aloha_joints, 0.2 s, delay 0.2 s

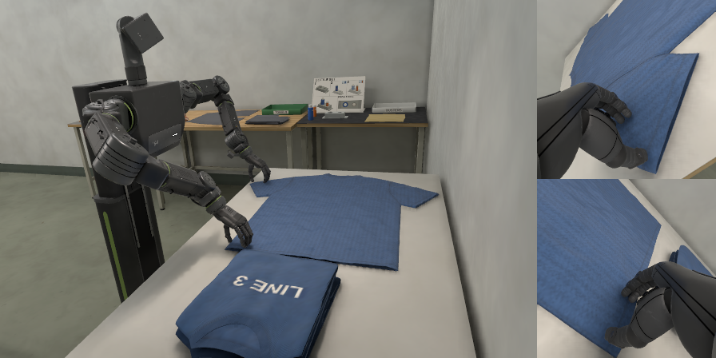R joints 83 46 -126 122 -161 64 -73, 439 -158 25, 0 0 -100, 100 0 0, 44, tips 13 11 104, 18 67 105, 3 68 105, -10 68 102, -23 70 92. L joints 48 95 -102 134 -2 -39 90, 312 344 25, 0 0 -100, -100 0 0, 44, tips 12 -11 105, 18 -67 105, 3 -68 106, -10 -68 102, -23 -69 92. Torso joints 725. Base. Camera 900 -1058 583, -34 88 -34, 94 33 -8
[0.829, 1.654, -1.774, 2.338, -0.030, -0.684, 1.578, 0.55, 0.012, -0.011, 0.105, 0.018, -0.067, 0.105, 0.003, -0.068, 0.106, -0.010, -0.068, 0.102, -0.023, -0.069, 0.092, 1.452, 0.801, -2.193, 2.136, -2.809, 1.116, -1.280, 0.55, 0.013, 0.011, 0.104, 0.018, 0.067, 0.105, 0.003, 0.068, 0.105, -0.010, 0.068, 0.102, -0.023, 0.070, 0.092, 0.725, 0.000, 0.000, 0.000]

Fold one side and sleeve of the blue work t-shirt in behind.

[0.822, 1.629, -1.786, 2.321, -0.069, -0.701, 1.616, 0.55, 0.012, -0.011, 0.105, 0.018, -0.068, 0.106, 0.003, -0.067, 0.105, -0.010, -0.069, 0.102, -0.023, -0.070, 0.092, 1.433, 0.794, -2.193, 2.117, -2.827, 1.108, -1.273, 0.55, 0.013, 0.011, 0.104, 0.018, 0.067, 0.105, 0.003, 0.068, 0.106, -0.010, 0.068, 0.102, -0.023, 0.070, 0.092, 0.725, 0.000, 0.000, 0.000]
